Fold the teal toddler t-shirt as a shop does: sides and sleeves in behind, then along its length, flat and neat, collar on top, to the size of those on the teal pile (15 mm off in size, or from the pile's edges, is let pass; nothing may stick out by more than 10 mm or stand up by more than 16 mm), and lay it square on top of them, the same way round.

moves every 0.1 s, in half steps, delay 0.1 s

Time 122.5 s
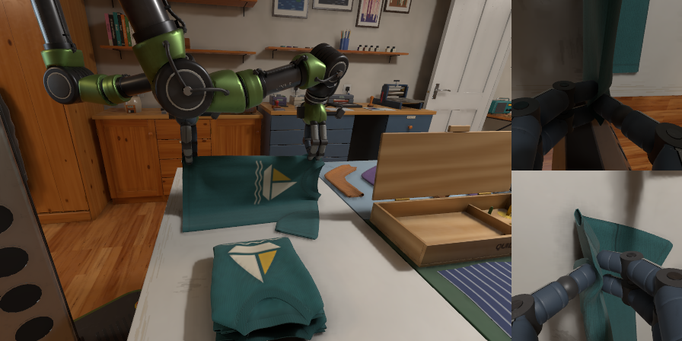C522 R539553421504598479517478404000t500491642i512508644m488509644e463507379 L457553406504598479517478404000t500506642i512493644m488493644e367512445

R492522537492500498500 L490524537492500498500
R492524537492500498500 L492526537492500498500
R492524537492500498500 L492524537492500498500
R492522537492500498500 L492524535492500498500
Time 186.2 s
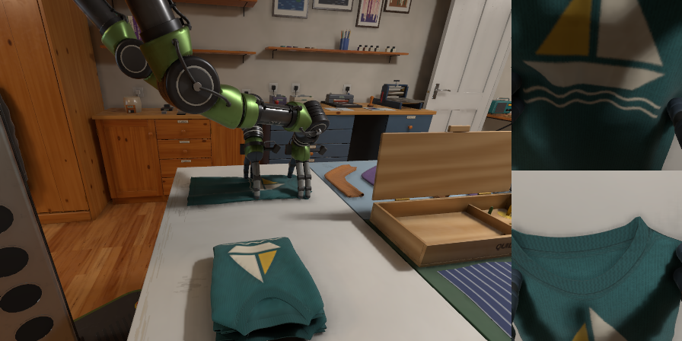C522 R534584442500600500517500402126t500425646i512574647m488574646e465505382 L498583437500600500518500402124t500571646i512429646m488430646e416494449

Rt500503501 L468498494
L466500494t500501500
L466500494
L468500496i500501501
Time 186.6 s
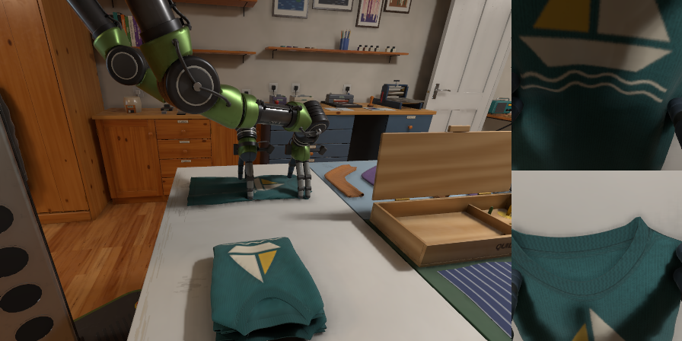C522 R534584442500600500517500402126t500425645i512574647m488574646e465505382 L493583436500600500518500402126t500572646i512428646m488429646e409498448

L468500496
L468500494m500501501
L466500494i500502500
L466500494
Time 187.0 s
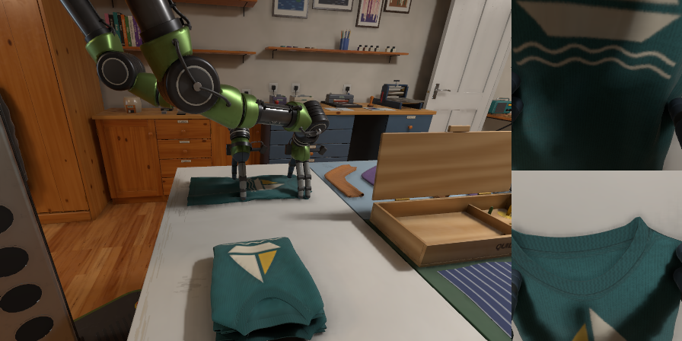C522 R534584442500600500517500402126t500425645i512574647m488574646e465505383 L488583435500600500518500402126t500572646i512429647m488428646e403502448

Ri500495501 L468500494i500501500
L468500494t500496501i500502501m500504501
L466500494t500494501i500503501m500505501
L466500496
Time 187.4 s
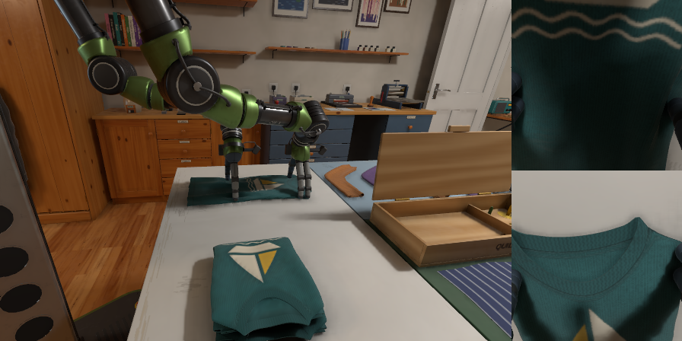C522 R534584442500600500517500402126t500425645i512573646m488574646e465505382 L482583434500600500518500402123t500570646i512430647m488430647e396505447

Rt500503502 L466502494t500498501
Ri500497502 L472500496
Lt500501500i500501500
Lt500501499m500500499
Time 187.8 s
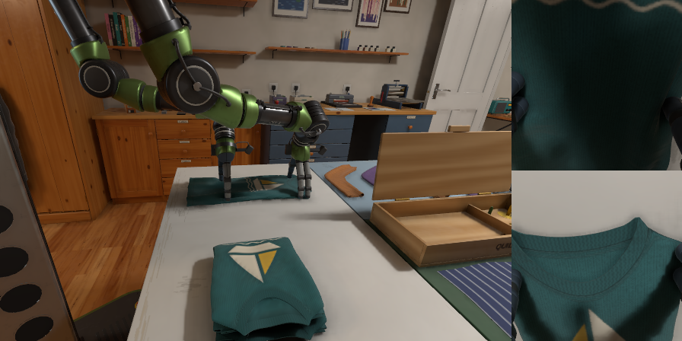C522 R534584442500600500517500402126t500425646i512573647m488574646e465505382 L477583433500600500518500402118t500567647i512432647m488433648e390507447

Rt500503501 Li500499500
Lt500501499m500499500
Ri500497501
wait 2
Rt500503501i500498501 L488502497t500501500
L476502495t500502500i500499500m500499500
